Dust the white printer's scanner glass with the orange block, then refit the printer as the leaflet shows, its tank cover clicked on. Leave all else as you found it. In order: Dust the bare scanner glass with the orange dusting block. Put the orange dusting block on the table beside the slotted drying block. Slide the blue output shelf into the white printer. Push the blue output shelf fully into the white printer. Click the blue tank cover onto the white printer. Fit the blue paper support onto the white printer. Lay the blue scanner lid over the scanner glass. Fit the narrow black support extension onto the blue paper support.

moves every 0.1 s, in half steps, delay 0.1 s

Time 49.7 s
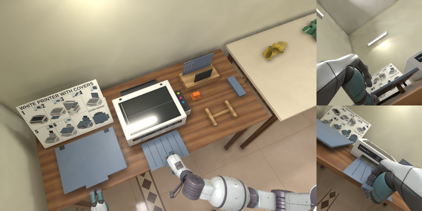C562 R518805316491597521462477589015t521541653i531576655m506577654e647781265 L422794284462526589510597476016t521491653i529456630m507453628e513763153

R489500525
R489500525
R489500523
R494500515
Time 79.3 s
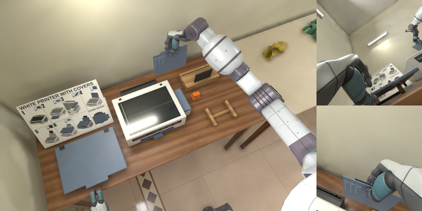C562 R514743457476595478460512591007t522545653i530572654m505572654e619716366 L422794284462525589510597477016t521491653i529456630m507453628e511761153

R396486463494500499500
R396486463496500500500
R398492461496500498500
R398496459496500498500
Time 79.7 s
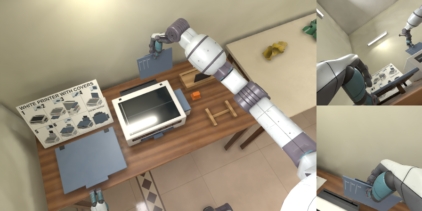C562 R492740450478594474461516590007t522545653i530572654m505572654e602710366 L422794284462526589510597476016t521491653i529456630m507453628e511762153

R398494459494500497500
R398498457494500497500
R404504458496500498500
R435520468
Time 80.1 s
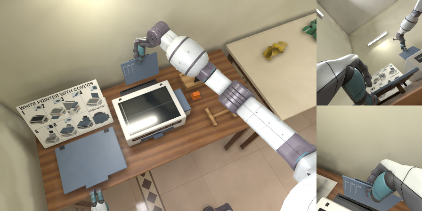C562 R471740441480593470461521590007t522545653i530572654m505572654e584703362 L422794284462526589510597476016t521491653i529456630m507453628e511762152

R472534478500500500500
R497532492
hold
hold
